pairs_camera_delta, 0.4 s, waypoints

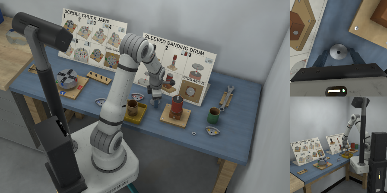R 55 23 1754, -2 66 75, 12 75 -65, 70. Base. Camera 2203, 1 -66 -75

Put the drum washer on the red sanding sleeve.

position x=+0 y=+0 z=+0 grip=-40 | base forward=+0 left=+0 turn_left=+0.0
